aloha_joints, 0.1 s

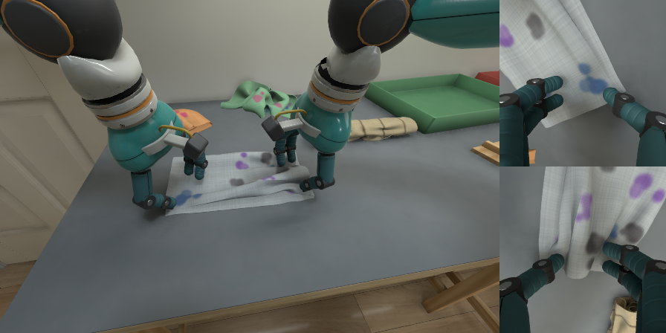R joints 62 48 -69 108 58 -76 55, 440 -129 25, 20 7 -98, 93 30 22, 43, tips 0 -30 145, 12 30 147, -12 30 147. L joints 95 41 -109 105 -108 47 -123, 432 66 25, 18 -12 -98, -80 56 -22, 45, tips 0 32 145, 12 -30 147, -12 -30 146. Torso joints 486. Base. Head -8 42. Camera 191 -12 270, 74 -10 -67, -14 -99 0
[1.656, 0.716, -1.901, 1.830, -1.882, 0.818, -2.150, 0.36, 0.000, 0.032, 0.145, 0.012, -0.030, 0.147, -0.012, -0.030, 0.146, 1.079, 0.843, -1.204, 1.881, 1.006, -1.327, 0.962, 0.34, 0.000, -0.030, 0.145, 0.012, 0.030, 0.147, -0.012, 0.030, 0.147, 0.486, 0.000, 0.000, 0.000, -0.138, 0.732]

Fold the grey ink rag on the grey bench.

[1.656, 0.726, -1.905, 1.848, -1.898, 0.820, -2.136, 0.40, 0.000, 0.037, 0.146, 0.012, -0.031, 0.147, -0.012, -0.030, 0.146, 1.086, 0.845, -1.219, 1.888, 1.000, -1.327, 1.018, 0.40, 0.000, -0.037, 0.147, 0.012, 0.030, 0.147, -0.012, 0.030, 0.147, 0.486, 0.000, 0.000, 0.000, -0.138, 0.732]
